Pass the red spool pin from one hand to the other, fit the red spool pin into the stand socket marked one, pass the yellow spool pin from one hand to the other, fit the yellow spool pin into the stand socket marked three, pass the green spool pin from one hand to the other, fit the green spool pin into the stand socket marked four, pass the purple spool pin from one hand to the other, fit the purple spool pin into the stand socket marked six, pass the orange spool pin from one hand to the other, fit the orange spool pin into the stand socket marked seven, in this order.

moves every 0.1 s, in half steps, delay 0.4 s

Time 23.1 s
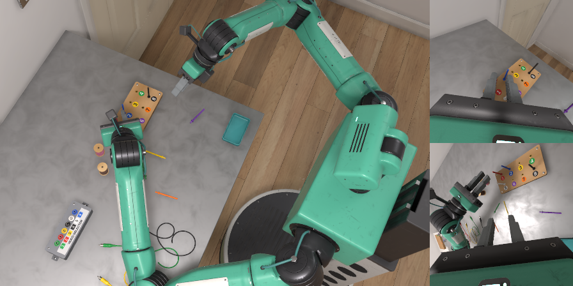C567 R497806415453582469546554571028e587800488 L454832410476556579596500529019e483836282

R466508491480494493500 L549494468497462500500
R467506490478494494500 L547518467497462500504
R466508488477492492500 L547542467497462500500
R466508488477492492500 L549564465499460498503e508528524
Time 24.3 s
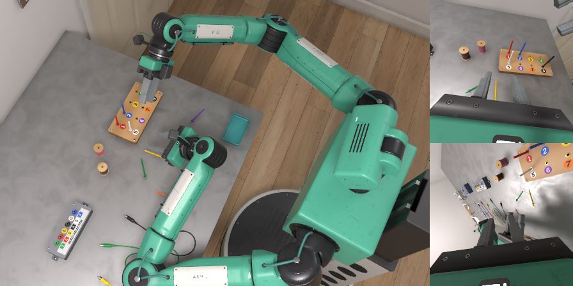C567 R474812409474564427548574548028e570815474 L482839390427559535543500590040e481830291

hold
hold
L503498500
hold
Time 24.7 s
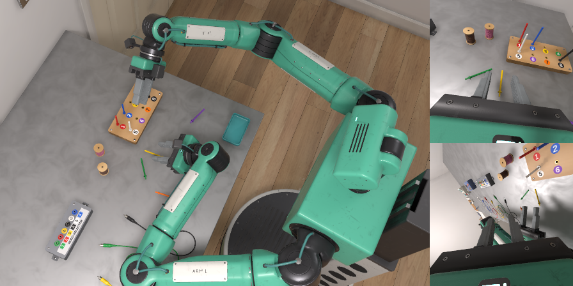C567 R471812408478558422548576543028e567816471 L483851388425559529536500593040e480826291

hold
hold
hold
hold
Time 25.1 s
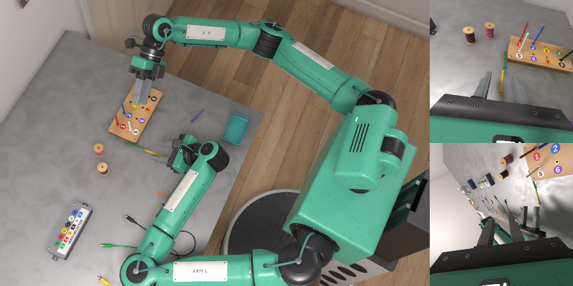C567 R471812408478558422548576543028e567816471 L483851388425560528535500594040e480826292

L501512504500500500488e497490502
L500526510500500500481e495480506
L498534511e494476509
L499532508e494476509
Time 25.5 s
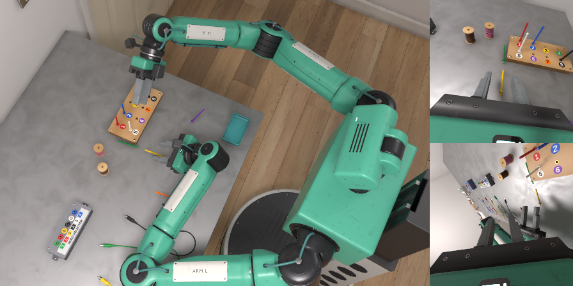C567 R471812408478558422548576543028e567816471 L483851388425560528536500593040e480826292

L500530503e495482504
L501522502e498488504
L502512499e500494503
hold
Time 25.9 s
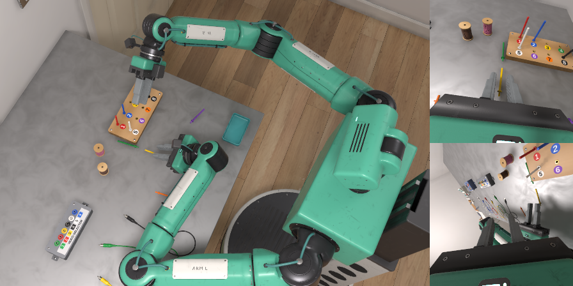C567 R471812408478558422548576543028e567816471 L482856390425560528536500593021e479823293

hold
L502498499500500500492
hold
hold
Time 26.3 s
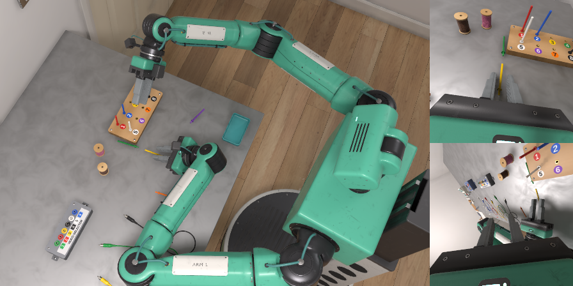C567 R471812408478558422548576543028e567816471 L482861390425560528536500593021e478820294

hold
L503498500500500500487
hold
hold
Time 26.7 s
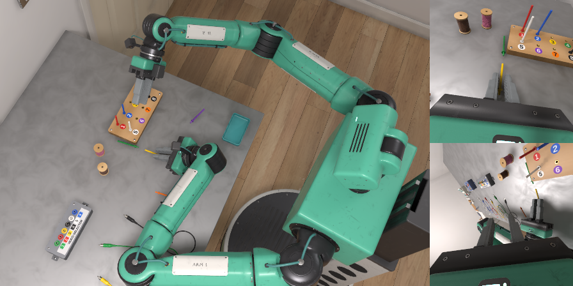C567 R471812408478558422548576543028e567816471 L482861390425560528536500593013e478820294

hold
R502500496 L502478499e496472505
R501504492 L500454500500502500500e492444503
R499506488 L493426500501510502500e492436479
R498508484 L486412498502522503500e497442452
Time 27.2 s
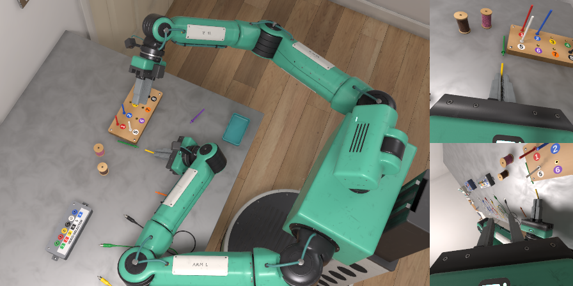C567 R471812408478558422548576543028e567816471 L482861390425560528536500593004e478820294

R496512478 L479412498505530506500e498448428
R496516475 L474426499503536508500e504456422
R496516475 L473434501503538508500
R495516476 L476436501503538508500e512486416
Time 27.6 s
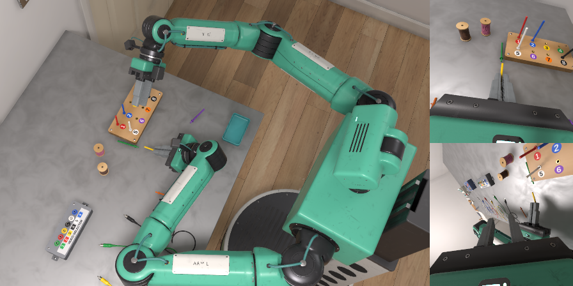C567 R471813407478558422548576543028e567817470 L482856391425560529537500593004e477811293

R496512478 L476436501504538509500
R498510484 L477440500504536509500
R499508488 L483450500505530506500
R501504492 L488462501502524503500
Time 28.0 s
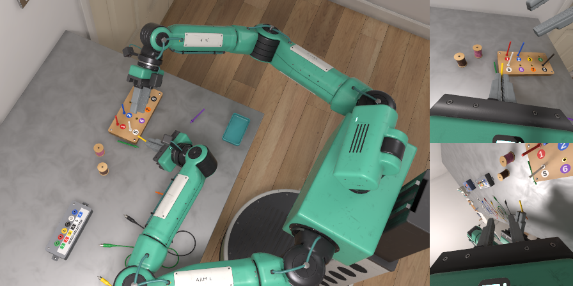C567 R469817403478558422548576543028e565819469 L476837390433555549559501581004e478801278

R502502496 L494478502
L498490501501504502500
hold
hold
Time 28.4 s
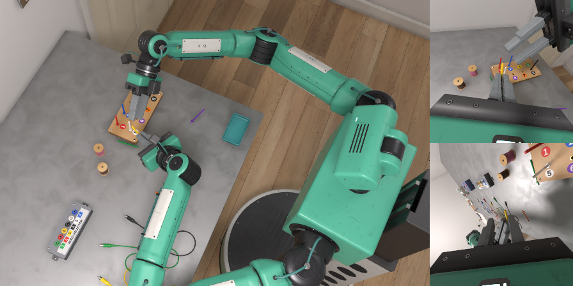C567 R468819399478558422548576543028e564820467 L471825390444550566577503563004e481799264

hold
hold
hold
R504496502 L504498502
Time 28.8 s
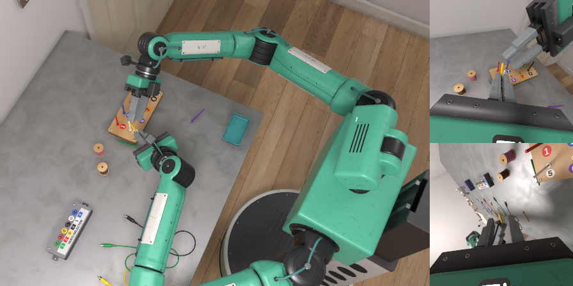C567 R468820398478558422548576543028e564820467 L470823391447549570581503559004e482798261

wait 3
R498508487501500502490
R492516476501500502487
R493520470
R495516476
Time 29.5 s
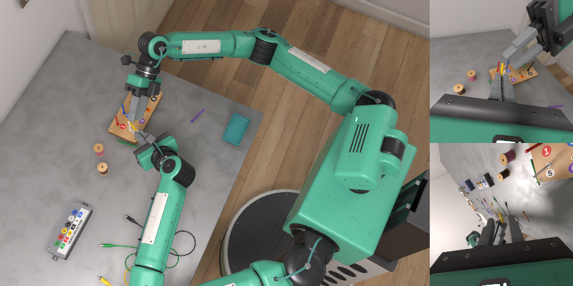C567 R468820399478558422548576543028e564820467 L470823391447549569581503559004e482798261

R499510486
hold
hold
R503496500500500500497
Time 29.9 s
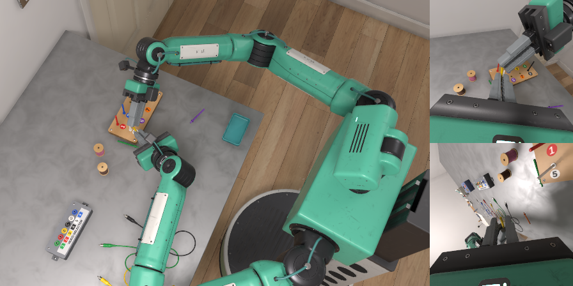C567 R466822395477559422548576544015e563821465 L470823391447549569581503559004e482798261

hold
hold
R503498500500500500488
hold
